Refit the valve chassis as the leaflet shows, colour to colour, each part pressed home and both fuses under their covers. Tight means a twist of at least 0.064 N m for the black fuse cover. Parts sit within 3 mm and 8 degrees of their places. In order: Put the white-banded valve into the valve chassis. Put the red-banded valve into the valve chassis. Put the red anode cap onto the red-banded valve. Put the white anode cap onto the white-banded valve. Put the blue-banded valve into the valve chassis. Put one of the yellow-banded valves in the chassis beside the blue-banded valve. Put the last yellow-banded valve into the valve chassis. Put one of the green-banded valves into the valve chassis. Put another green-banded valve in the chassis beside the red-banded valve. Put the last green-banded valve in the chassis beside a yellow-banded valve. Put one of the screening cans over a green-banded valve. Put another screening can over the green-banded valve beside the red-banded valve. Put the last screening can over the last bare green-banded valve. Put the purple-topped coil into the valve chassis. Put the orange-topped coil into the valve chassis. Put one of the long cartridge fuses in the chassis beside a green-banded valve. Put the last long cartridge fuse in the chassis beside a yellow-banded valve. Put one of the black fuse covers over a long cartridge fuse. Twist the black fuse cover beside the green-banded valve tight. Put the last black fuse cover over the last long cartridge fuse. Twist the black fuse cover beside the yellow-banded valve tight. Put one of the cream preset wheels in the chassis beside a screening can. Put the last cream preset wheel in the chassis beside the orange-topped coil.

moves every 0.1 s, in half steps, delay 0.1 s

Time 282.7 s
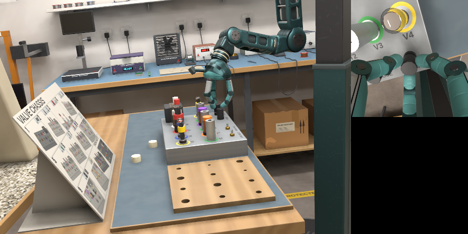C515 R528584604492600497565507576023t500480653i516509653m483510653e605538643

R500500500510398502500t500496500i505503500m497502500
R499500498507396502500t500498500i503502500
R499500498507396502500t500504500i496498500m504498500
R498500501510396502500t500506500m505497500
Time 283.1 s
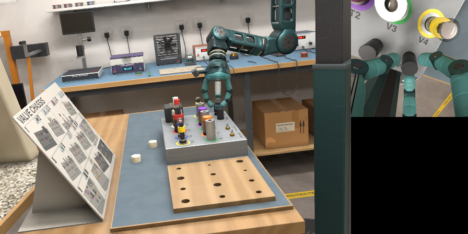C515 R528584604491600497495502600030t500476653i520512653m480512653e597538640

R498500501508410501500t500506500m505497500
R500500500503484497500t500506499i495497499m506497499
R500500500496562495500t500501499i497498499m502499499
R501500502492596496500t500505497i494497497m507496496
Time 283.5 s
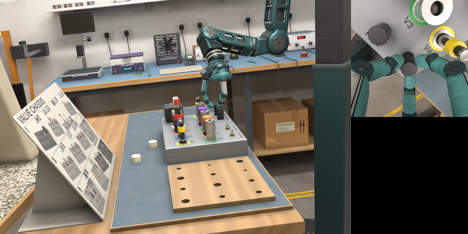C515 R528584604491600498462499592020t500482653i515509653m484509654e588538638

R501500502490602498500t500509496i489494494m513493493
R503500500492604499500t500513494i486492492m516491491
R502498499492604499500t500509496i489494494m511493494
R502498499492600499500t500503499i497498499m503498499
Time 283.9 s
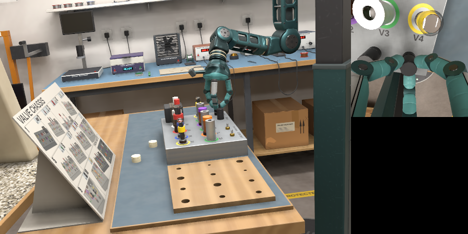C515 R528584604492600498528504596018t500482653i514508652m485509652e600538641

R502498499493592501500t500499500i501501500m499501500
R500498497497530503500t500498500i502501500m498501500
R500498500503456503500t500498500i502501500m498501500
R500500500507414502500t500497500i502501500m497501500
